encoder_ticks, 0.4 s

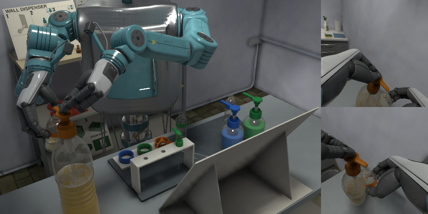R joints 69 14 -24 90 18 -105 75, 641 -172 285, 26 43 -87, 75 -65 -10, 31, tips 15 22 124, 24 68 125, 6 68 125. L joints 94 0 -63 58 48 -51 93, 686 -120 362, 21 -80 -56, -97 -25 -1, 0, tips 18 -42 124, 17 -50 125, 6 -45 63. Torso joints 312. Base. Camera 1332 51 707, -88 4 -48, 6 100 -2
2837,2205,1771,3072,2256,854,2901,31,15,22,124,24,68,125,6,68,125,3114,2047,1331,2708,2588,1464,3106,0,18,-42,124,17,-50,125,6,-45,63,312,0,0,2048

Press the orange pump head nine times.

2838,2205,1771,3071,2256,855,2900,16,17,46,117,22,55,122,5,58,121,3135,2040,1321,2691,2611,1456,3101,0,18,-66,113,22,-25,113,7,-45,63,312,0,0,2048
